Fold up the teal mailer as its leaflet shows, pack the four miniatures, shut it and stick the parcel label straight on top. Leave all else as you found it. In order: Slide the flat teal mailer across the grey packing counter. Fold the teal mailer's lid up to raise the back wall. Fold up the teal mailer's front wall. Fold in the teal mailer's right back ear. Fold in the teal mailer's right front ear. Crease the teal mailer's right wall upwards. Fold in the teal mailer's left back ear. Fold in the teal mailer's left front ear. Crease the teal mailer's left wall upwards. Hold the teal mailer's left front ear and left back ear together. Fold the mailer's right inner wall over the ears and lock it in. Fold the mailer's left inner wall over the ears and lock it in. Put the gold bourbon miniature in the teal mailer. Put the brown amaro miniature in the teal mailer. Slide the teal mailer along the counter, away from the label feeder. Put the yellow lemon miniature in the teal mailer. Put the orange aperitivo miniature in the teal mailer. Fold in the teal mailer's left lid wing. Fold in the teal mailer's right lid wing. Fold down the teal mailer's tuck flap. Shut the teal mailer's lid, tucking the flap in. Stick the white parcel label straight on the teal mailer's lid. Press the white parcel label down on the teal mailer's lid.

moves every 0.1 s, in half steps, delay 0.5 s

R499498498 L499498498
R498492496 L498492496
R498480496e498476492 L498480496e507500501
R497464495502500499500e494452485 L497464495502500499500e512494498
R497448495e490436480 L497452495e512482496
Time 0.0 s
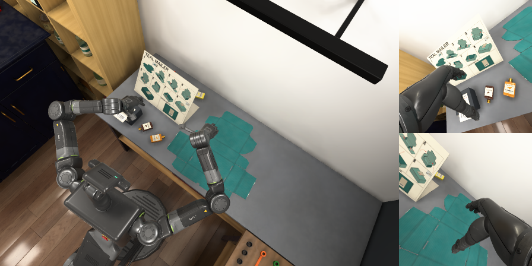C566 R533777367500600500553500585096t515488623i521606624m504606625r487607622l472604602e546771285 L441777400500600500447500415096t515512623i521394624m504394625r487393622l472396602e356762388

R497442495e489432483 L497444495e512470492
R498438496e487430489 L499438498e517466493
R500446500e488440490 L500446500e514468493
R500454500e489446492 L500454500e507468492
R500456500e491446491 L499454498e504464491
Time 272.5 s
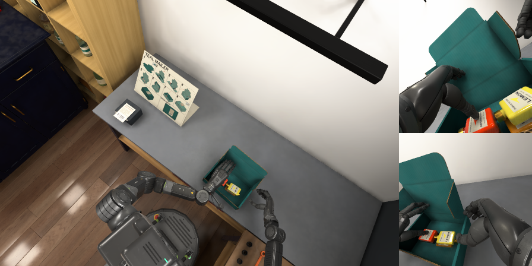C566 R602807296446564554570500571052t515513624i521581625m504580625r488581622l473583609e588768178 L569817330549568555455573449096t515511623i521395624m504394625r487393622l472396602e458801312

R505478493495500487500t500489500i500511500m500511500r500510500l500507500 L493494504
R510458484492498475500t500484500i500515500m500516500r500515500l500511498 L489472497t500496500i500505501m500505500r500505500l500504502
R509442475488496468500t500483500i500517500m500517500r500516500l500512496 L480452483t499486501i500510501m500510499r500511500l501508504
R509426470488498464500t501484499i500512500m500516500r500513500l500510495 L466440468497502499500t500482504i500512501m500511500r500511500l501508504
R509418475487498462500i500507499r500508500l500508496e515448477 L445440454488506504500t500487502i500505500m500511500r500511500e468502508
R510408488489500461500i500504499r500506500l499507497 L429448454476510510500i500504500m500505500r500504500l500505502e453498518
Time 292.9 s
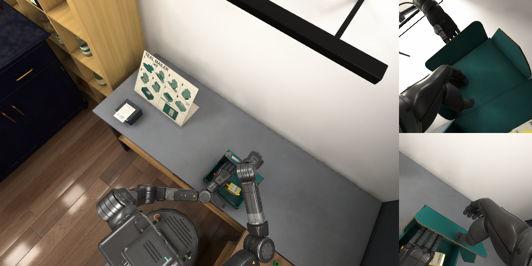C566 R584773330504600504566494575045t515519624i521579625m504580625r488581622l472583609e583751236 L577808332565542564470591470042t515482625i521425625m504425625r488424622l472422609e459806297

R499526498 L434498433
R500518500t499500500 L424494431
R500516500t499503500 L416492442
R501516497t499504499 L409492459
R490518485t500505499 L403494492
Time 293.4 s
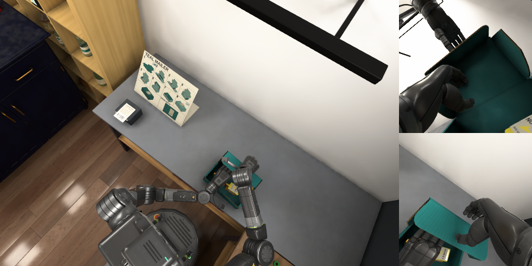C566 R582781328503600504565495575055t515510625i521580625m504580625r488581622l472583609e583755233 L575809329565542564470591470042t515482625i521425626m504425625r488424622l472422609e458807297

R476520472t500501500i500498500m500498500r500498500l500499500 L402494524
R463528459t500505500i500497500m500497500r500497500l500497500 L403492548498502501500
R456536451503500496500t500503500i500499500m500499500r500498500 L409492554496504502500
R458546450507500492500t500508500i500497500m500499500e504538455 L416488555488508508500e406456558
R461552455512500489500t501510499i500495499m500498499r500496500l500496500e502540452 L426484552481514512500
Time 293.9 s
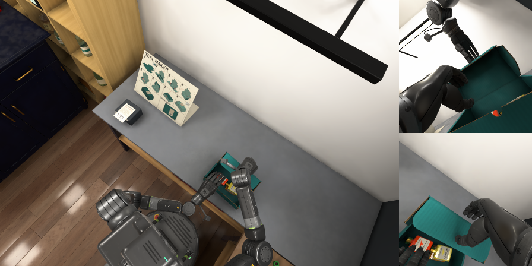C566 R581785327503600504566495575055t515510624i521580625m504580625r488581622l472583609e583758232 L552807316565543563470590470042t515482625i521425626m504425625r488424622l472422609e435810290

R468556460517500485500t500509500i500495500m500498500r500497500l500497500 L437480548476518515500
R473562465520500483500t500504500i500499500m500501500r500501500l500501500 L445482546475520517500
R477564469521500480500t500499500i500503500m500503500r500505500l500505500 L451482544473520518500
R480562474523500479500m500502500 L452482543475520517500
R485554481523500479500t500499500i500503500m500503500r500504499l500504500 L455482539476518515500
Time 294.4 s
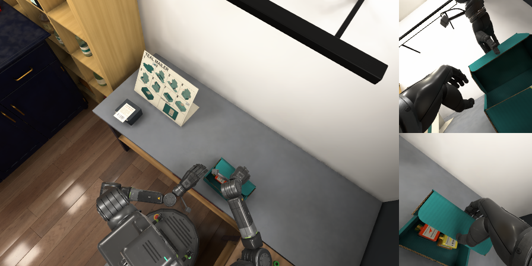C566 R572794316508599509565488575050t515513624i521578625m504579625r488578622l472580609e584766223 L530805328566550556464587465042t515482625i521425626m504425625r488424622l472422609e411800303

R491548487522500482500t499499500i500503500m500503500l500503500 L462486535478516514500
R497538490520500483500i500503500m500504500r500502500l500503500e485526476 L471488526481512512500e473406552
R499532494517500485500m500502500 L477490521487510509500e482424539
R501520497512500489500m500500501 L487494514e489452522
Ri500499500m500499500 L497498506496502502500e496480509
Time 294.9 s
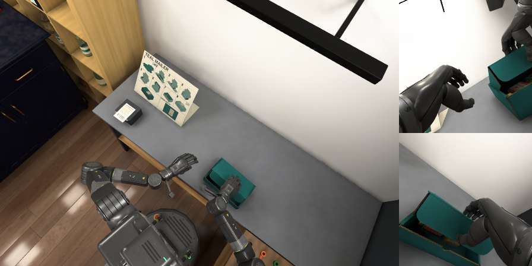C566 R566806310522594525562467571054t515511624i521581625m504580625r488581622l472582609e581776213 L518802337566567534448573456042t515482625i521425626m504425625r488424622l472422609e397783318

R505502502i500499500m500500501
Rt501507500i500497500m500499500r500496500l500495500
Rt501510500i500496500
Rm500498499
Rm500497499
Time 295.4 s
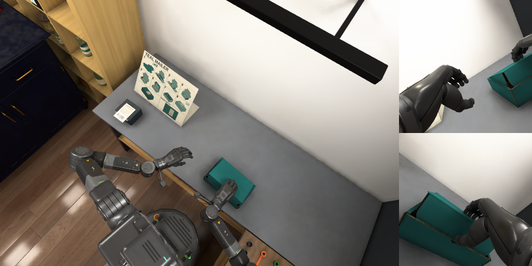C566 R565813309533587538557450565061t515508624i521584625m504584625r488583622l472586609e577783206 L511800342563575520439564453042t515482625i521425626m504425625r488424622l472422609e390762330

Rt500506500 L504500498
Rt500505500i500498500m500499500 L506500499
Rt500504500
Rt500503500i500499500r500499500
Rt500502500m500500501
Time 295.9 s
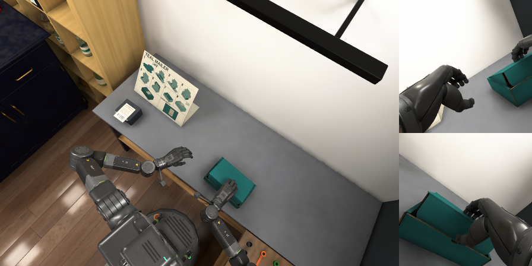C566 R565813309533586538557450565058t515510624i521583625m504584625r488581622l472581609e577783206 L511800342563575519439563453042t515482625i521425626m504425625r488424622l472422609e390762330

hold
hold
Rt500504500m500499499 L502498499
R503502496498500501500t500503500m500499499
R503504489492502506500t500501500i500499500m500499500r500499500
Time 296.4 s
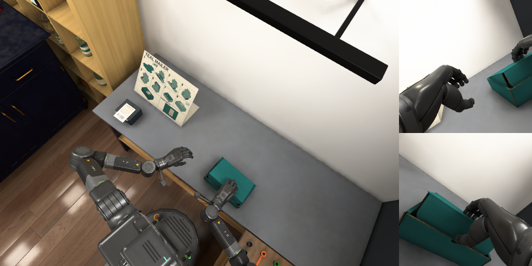C566 R565813309533586538557450565059t515510625i521583625m504583625r488580622l472581609e577783207 L512800342563575519439563453042t515482625i521425626m504425625r488424622l472422609e390763330

R502506481486504512500t500499500i500501500m500501501r500501500l500501500
R493512474482502518500t500498500m500501501r500501500l500502500
R485518472479502520500t500498500
R483520475479500520500
R484522481480500517500
R490520489487500514500m500497499
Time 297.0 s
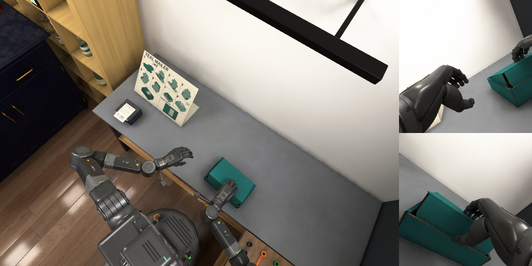C566 R565814308532588536558452566059t515510624i521584625m504584625r488581622l472581609e578783206 L512800342563575519439563453042t515482625i521425626m504425625r488424622l472422609e390763330

R495516494491500509500m500496499
hold
R501494497e506492503
R504464498m500497500e512482510
R504444498i500501500m500499500r500502500l500502500
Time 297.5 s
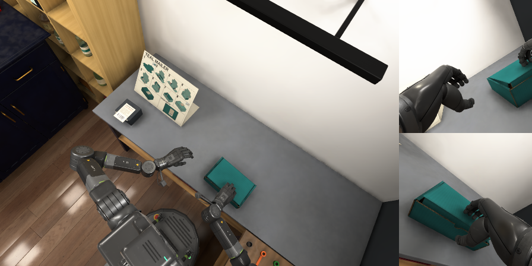C566 R562818302519596521564472572063t515508624i521585625m504588626r488582622l472583609e578782206 L512800342563575519439563453042t515482625i521425626m504425625r488424622l472422609e390763330

R502456499m500501500r500504500
Rt500501500l500503500
R502496499l500503500
hold
R502498499
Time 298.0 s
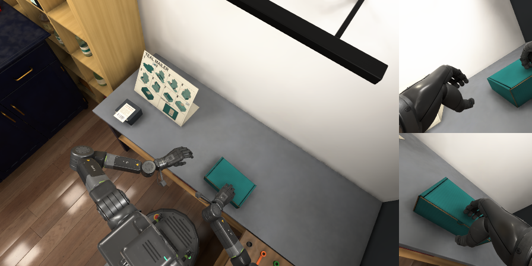C566 R561818301515597517565477573061t515508625i521584625m504584625r488582622l472583609e579781207 L512800342563575519439563453042t515482625i521425626m504425625r488424622l472422609e390763330

hold
hold
R504500498
R504500500
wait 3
B500501501
B498507504
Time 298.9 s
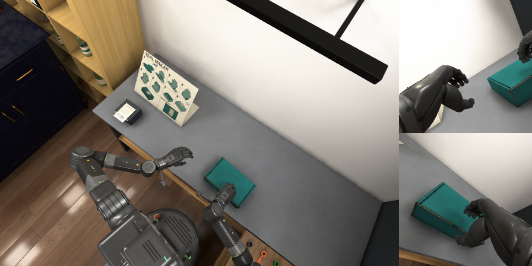C566 R561812302515597517565477573061t515509625i521585625m504585625r488586622l472587609e580779208 L512800342563575519439563453042t515482625i521425626m504425625r488424622l472422609e390762330

B496516511
B494527518
B491536525
B489544530
B487551535
B486557539
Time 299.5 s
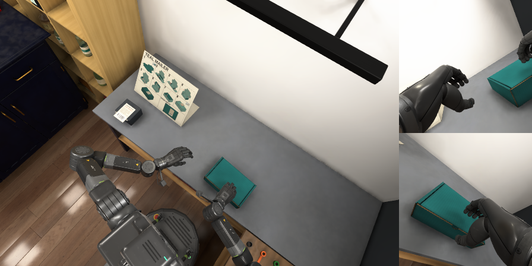C566 R561813302515597517565477573061t515509625i521585625m504585625r488586622l472587609e579779209 L511800342563575520439563453042t515482625i521425626m504425625r488424622l472422609e389762330

B485559541
B484560541
B484559541
R500498496 B485556539
B487551536
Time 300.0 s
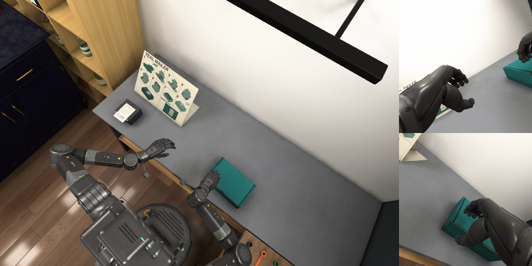C566 R537813321513597518558477579061t515509625i521585625m504585625r488586622l472587609e564779229 L484801356560576525443563447042t515482625i521425626m504425625r488424622l472422609e364762332

B489546531
B491538526
B493530520
B495520514
B497510507
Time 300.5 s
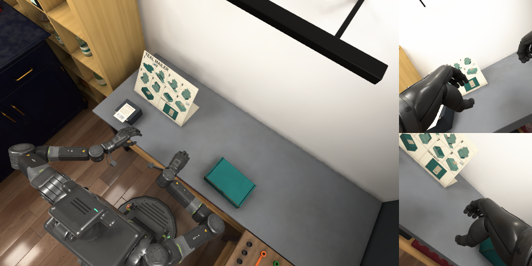C566 R495812345511597520545477586061t515509625i521585625m504585625r488586622l472587609e537779258 L437801372556575534452563439042t515482625i521425626m504425625r488424622l472422609e323762331

hold
hold
hold
hold
hold
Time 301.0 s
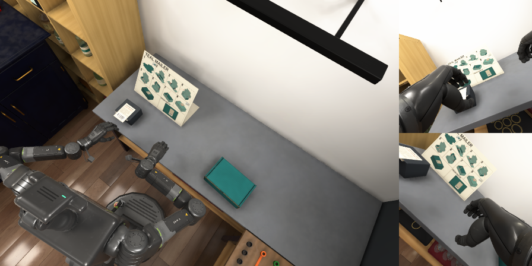C566 R469812356509597521538477590061t515509625i521585625m504585625r488586622l472587609e518779273 L409800378553575539457563435042t515482625i521425626m504425625r488424622l472422609e299763327

hold
hold
hold
hold
L502498499t500502500i500497500m500502499
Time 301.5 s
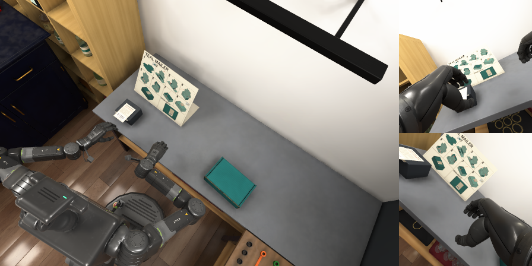C566 R469813356509597521537477590061t515509625i521585625m504585625r488586622l472587609e517779274 L409800378553575539457563435042t515482625i521425626m504425625r488424622l472422609e298762327

Lt500510501i498488501m500516490r500508498l501504500
Lt500521501i496480501m501526474r501525482l504522494
Lt500525499i495478499m502528459r502536458l506536476
Lt500521497i496481497m502516461r502526451l505533459
Lm501506478r501511467l502518460
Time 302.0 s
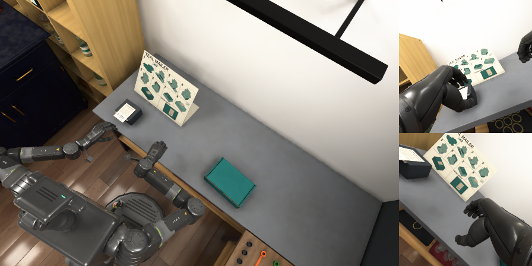C566 R469812356509597521537477590061t515509625i521585625m504585625r488586622l472587609e517779274 L409800378553575539458563435042t515482625i521425626m504425625r488424622l472422609e298763327

Lm500502492r501501486l501504476
Lm500500496
Lr500500498
Lr500500498l501500498
Lr500500498
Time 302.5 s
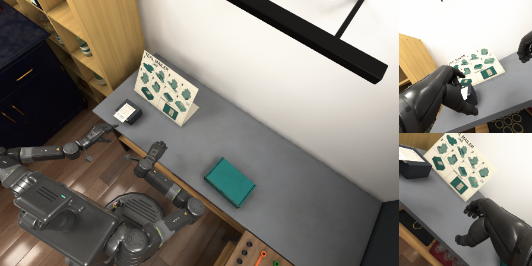C566 R469813356509597521537477590061t515509625i521585625m504585625r488586622l472587609e517779274 L408800378553575539458563435067t515509624i516397625m506456581r490461577l478461578e298762327

Lr500500498l500500498
hold
Lt500496501i500501500r500499498l500499498
L501496502508502507500t500488502i499506502l500499499
L499494503522504516500t500483501i499511501
L498492505536506526500t500485501i500515501
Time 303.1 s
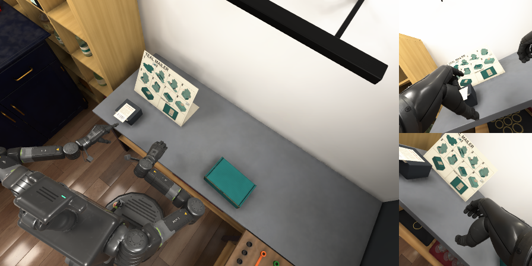C566 R469813356509597521537477590061t515509625i521585625m504585625r488586622l472587609e517779274 L408800378553575539458563435072t515512623i516394624m506456575r490461568l479462561e298762327

L498492505544508533500t500489500i500512500
L497490506550510535500t500488500i500511500
L495490507551512537500t500486500i500512500
L496492509552510539500t500487500i500512500
L496492509552510539500t500490500i500512500
L496494509553510538500t500492500i500512500
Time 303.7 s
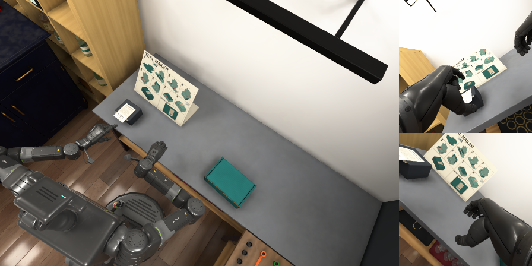C566 R469813356509597521537477590061t515509625i521585625m504585625r488586622l472587609e517779274 L407799380543573553445567451046t515494624i515410625m506456575r490460566l479461560e298762328

L493494508551510537500t500492500i500512500e501492506
L494496510551510537500t500498499i500504499m500500499l500500499e500490509
L494494510552510539500t500501500i500501500m500500499l500501500
L494494510552510539500t500501500i500501500m500501500l500501500
L492494511552510539500t500496499i500506499m500500499r500500499l501500500
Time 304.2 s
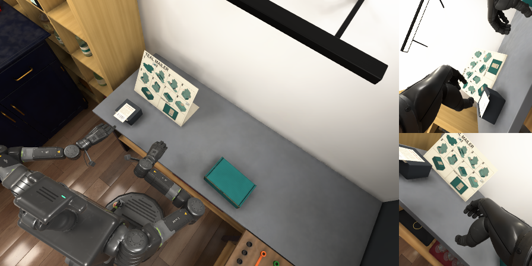C566 R469813356509597521537477590061t515509625i521585625m504585625r488586622l472587609e517779274 L405797383528558576423561482022t515478625i515425626m506456575r490460566l479461560e298761328

L493496513549510538500t500499500i500501500m500500501r500499500l500499500
L492500511548512540500i500501500
L492506511545512544500t500497500i500503500m500499500r500500499l500500499
L491510514541514549500t500498500i499501500m500499500r500501500l501500500
L491516514536514551500t500497499i500503499m500500499
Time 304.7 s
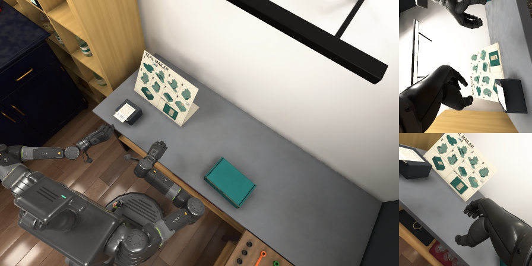C566 R469813356509597521537477590061t515509625i521585625m504585625r488586622l472587609e517779274 L403795386521528594406533512015t515475624i515433625m506457574r490460566l479462560e298760330

L491518514530514554500t500500501i500498500m500500501r500500501l500500501
L490522512529512555500
L490522512528512558500t500500501
L490524512528512558500
L491522514528512558500
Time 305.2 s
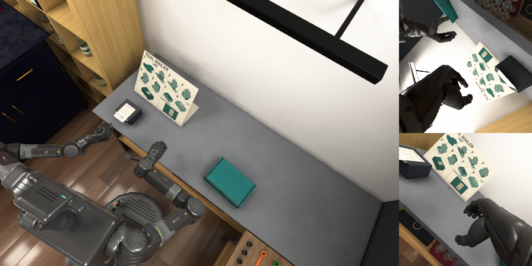C566 R469812356509597521537477590061t515509625i521585625m504585625r488586622l472587609e517779274 L401796390528498596405483528010t515471624i515437625m506456574r490460566l479461559e297755332

L490522512528512558500
L492522511528512558500
L490522512528512558500
L490522512528512558500
L491524514529512560500
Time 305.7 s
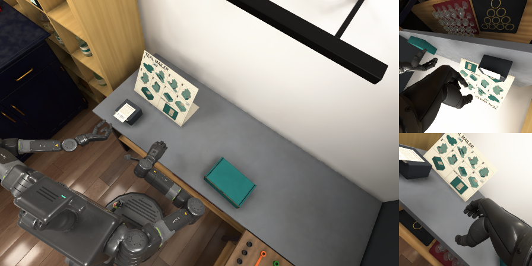C566 R469813356509597521537477590061t515509625i521585625m504585625r488586622l472587609e517779274 L398802393541492591428435527010t515471625i516435625m506456575r490460566l479461560e298750335

L494526514529512560500
L501538520524512551500
L509552527518508538500
L516556526512506523500
L516548523506502512500
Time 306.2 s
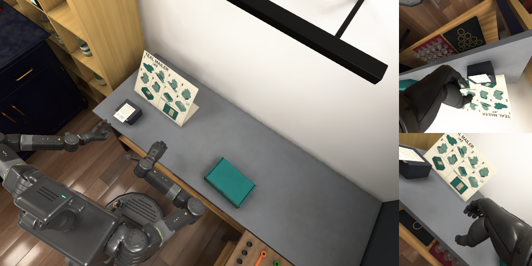C566 R469813356509597521537477590061t515509625i521585625m504585625r488586622l472587609e517779274 L396808396553495585471405513010t515471625i516435625m506456575r490460566l479461560e301749340

L512530514
L505512506
L502500499
hold
hold
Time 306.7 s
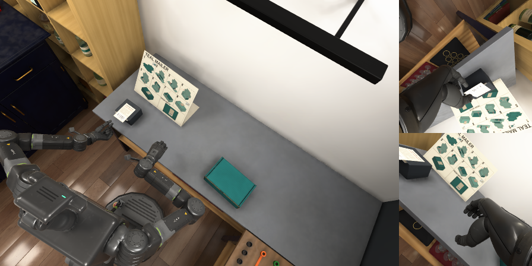C566 R469813357509597521537477590061t515509625i521585625m504585625r488586622l472587609e517779274 L398820402560500580500400500010t515471625i516435625m506456575r490460566l479461560e308757344

hold
hold
hold
L499496498
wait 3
L512498514
L525500530500502500500
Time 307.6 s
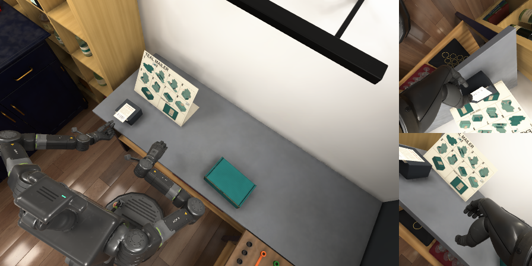C566 R469813357509597521537477590061t515509625i521585625m504585625r488586622l472587609e517779274 L399822403559500580500400500010t515471625i516435625m506456575r490460566l479461560e309758345

L531500538
L526500534
L521498527
L517496520
hold
L505498502
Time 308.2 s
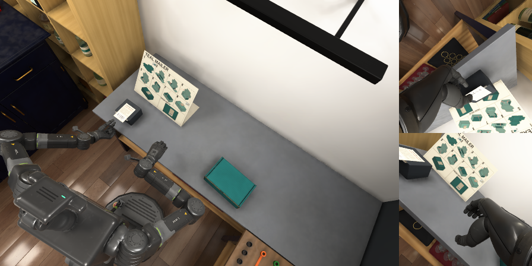C566 R469812356509597521537477590061t515509625i521585625m504585625r488586622l472587609e517779274 L401822406560500580500400500010t515471625i516435625m506456575r490460566l479461560e311759346

hold
Lt500496499i500501500
Lt500493500i500503501
hold
Li500504500
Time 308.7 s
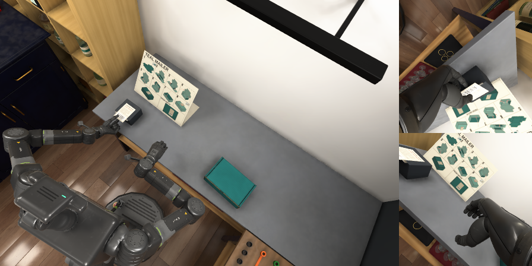C566 R469813357509597521537477590061t515509625i521585625m504585625r488586622l472587609e517779274 L405822412560500580500400500010t515471625i516435625m506456575r490460566l479461560e315761349

Lt500495500i500507500
Lt500494500i501507500
Li501506500
Lt500495499i501507499
L501496497t500495498i500506498m500501499r500500499l500500499
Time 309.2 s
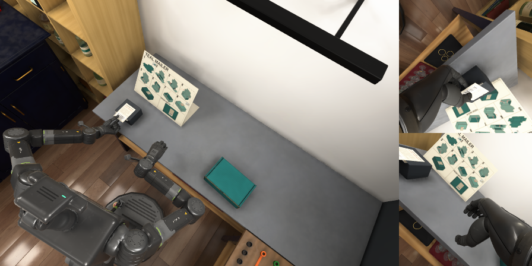C566 R469813357509597521537477590061t515509625i521585625m504585625r488586622l472587609e517779274 L406822412560500580500400500004t515466625i516437626m506456575r490460566l479461560e315761349

L502488499496500505500t501491497i502509497m500501497r500500497l500500498
L502480499488500508500t501486495i502513495l501500497
L502472499481500515500m500500497r500500497
L501466502478500518500i502513495m500500497r500500497l501499497
L504458503476500519500m500500497r500500497
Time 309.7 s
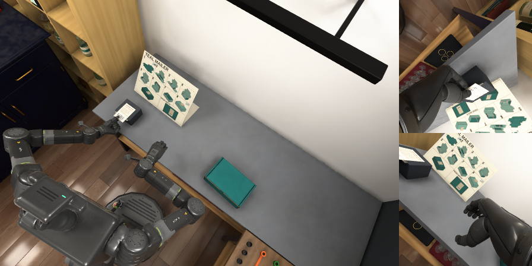C566 R469813357509597521537477590061t515509625i521585625m504585625r488586622l472587609e517779274 L406822412560500580500400500000t515459625i516445626m506456575r490460566l479461560e315761349

L504448503478500518500m500500497r500500497l500500498e510452524
L504432500482500514500m500500497r500500497l500500498e506450520
L504422500487500509500e499456512
L504444498m500500497r500499497l500499498
hold
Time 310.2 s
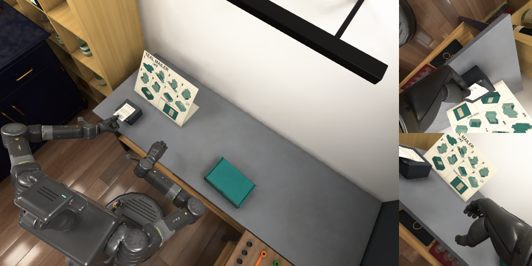C566 R469813357509597521537477590061t515509625i521585625m504585625r488586622l472587609e517779274 L406818413559514579508401511000t515457624i516447625m506457571r490460563l479461557e316755353

Lm500500497l500499498
Lm500499498r499499499
hold
L496488493
L488476481m500499499r500499499l500499499
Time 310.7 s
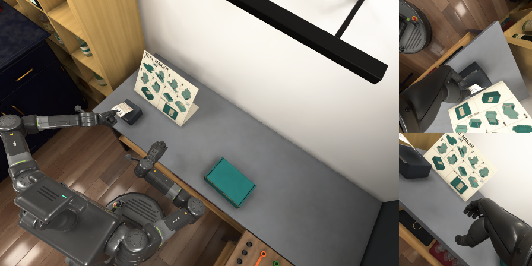C566 R469813357509597521537477590061t515509625i521585625m504585625r488586622l472587609e517779274 L406804413557531576519405525000t515457624i517447626m506457567r491460559l479460553e317744357

L481464472
L477458465
L479460468
L483466475
L489476483
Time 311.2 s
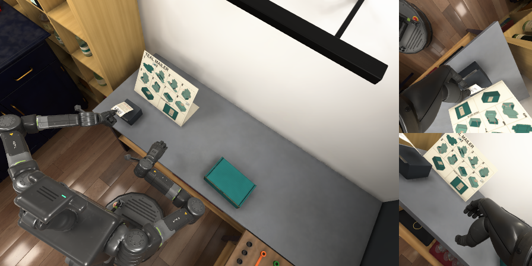C566 R469813357509597521537477590061t515509625i521585625m504585625r488586622l472587609e517779274 L406803413557531576518405525000t515457624i517447626m506456564r490459557l478459552e315743356

L495488491
hold
hold
hold
B501494498
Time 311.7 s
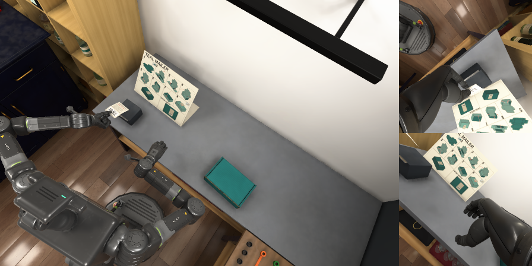C566 R469813356509597521537477590061t515509625i521585625m504585625r488586622l472587609e517779274 L401795406557531576518405525000t515457624i517447626m506455563r490458556l478458551e310740352

B502483493
B503470488
R511500494 B504459484
Lt502488496r500499500 B505449480
B506441477
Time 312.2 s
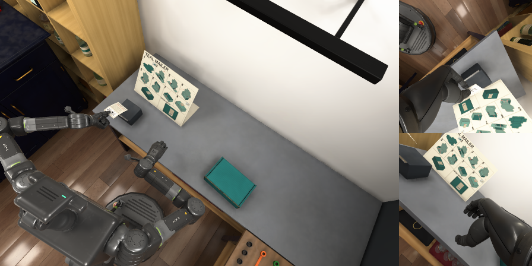C566 R469813357509597521537477590061t515509625i521585625m504585625r488586622l472587609e517779274 L400794405557531576518405525000t515457624i517447626m506455563r490458556l478458551e309739351

B506437475
B506435475
B506435474
B506437475
B506440476
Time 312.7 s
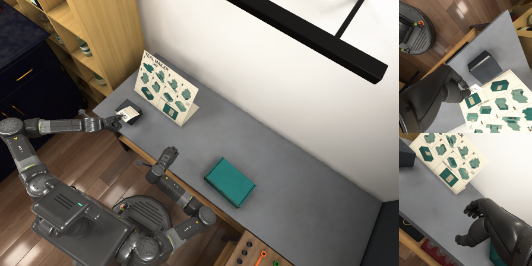C566 R492813345510597520542477588061t515509625i521585625m504585625r488586622l472587609e539779257 L426794398561531573520405524000t515457624i517447626m506455563r490458556l478458551e336739349

B505448479
B504458483
B503469488
B502480493
hold
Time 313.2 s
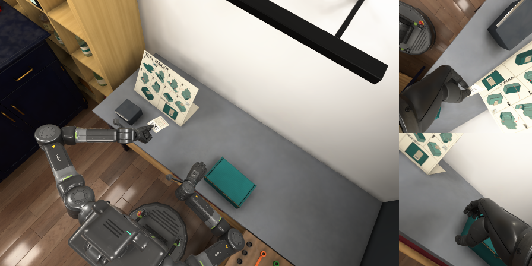C566 R530813324512597519550477584061t515509625i521585625m504585625r488586622l472587609e568779233 L469794383568531567522405522000t515457624i517447626m506455563r490457556l478458551e374739341

hold
hold
hold
hold
hold
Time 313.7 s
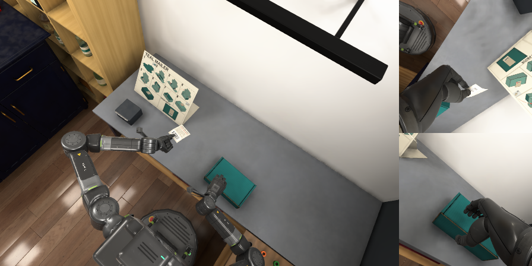C566 R549813311512597519554477581061t515509625i521585625m504585625r488586622l472587609e580779222 L491793372570531564523405521000t515457624i517447626m506455563r490457556l478458551e390739337

hold
hold
hold
hold
hold
